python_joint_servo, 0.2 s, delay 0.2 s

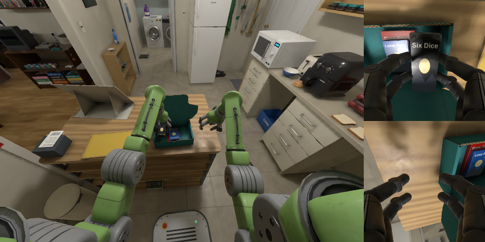R joints 9 -15 90 41 63 -130 -45, 557 -203 982, 24 24 -94, -1 97 24, 46, tips 19 -31 146, 18 31 147, -18 31 147, -18 -31 147. L joints -15 11 88 6 46 -130 -30, 569 66 974, 3 0 -100, 4 100 0, 39, tips 18 28 146, 18 -28 147, -18 -28 146, -18 28 146. Torso joints 701. Base. Head -6 48. Camera 112 -9 1546, 66 -7 -75, -10 -99 0
right.servo_j([0.154, -0.259, 1.575, 0.713, 1.103, -2.269, -0.782])
right.gripper.move(0.046)
right.move_thumb(0.019, -0.031, 0.146)
right.move_index(0.018, 0.031, 0.147)
right.move_middle(-0.018, 0.031, 0.147)
right.move_ring(-0.018, -0.031, 0.147)
left.servo_j([-0.268, 0.194, 1.531, 0.104, 0.809, -2.265, -0.522])
left.gripper.move(0.039)
left.move_thumb(0.018, 0.028, 0.146)
left.move_index(0.018, -0.028, 0.147)
left.move_middle(-0.018, -0.028, 0.146)
left.move_ring(-0.018, 0.028, 0.146)
torso.move(0.701)
base.move(0.000, 0.000, 0.000)
head.move(-0.100, 0.841)

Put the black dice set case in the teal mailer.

right.servo_j([0.153, -0.261, 1.577, 0.714, 1.104, -2.270, -0.781])
right.move_index(0.018, 0.032, 0.147)
right.move_ring(-0.018, -0.031, 0.146)
left.servo_j([-0.368, 0.322, 1.414, 0.065, 0.769, -2.204, -0.406])
left.gripper.move(0.024)
left.move_thumb(0.018, 0.013, 0.142)
left.move_index(0.018, -0.007, 0.140)
left.move_middle(-0.018, -0.008, 0.141)
left.move_ring(-0.018, 0.009, 0.140)
head.move(-0.102, 0.841)
